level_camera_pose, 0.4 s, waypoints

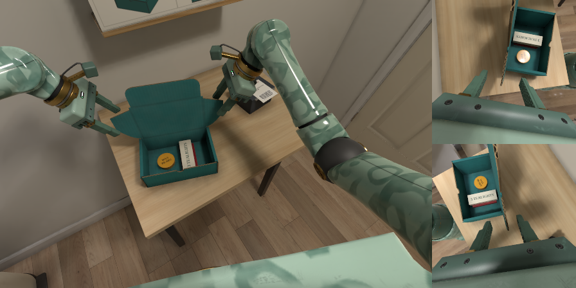R 10 426 435, -48 88 -1, -20 -10 97, 52. L -273 428 373, 44 88 19, 20 11 -97, 68. Base. Head -10 55. Camera 595, 0 82 57, 100 0 0
R503606359452588499480490597052 L432607343544588519520511403068 B500500500 E500500

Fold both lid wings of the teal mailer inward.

R503606359452588499480490597015 L432607343544588519521510403032
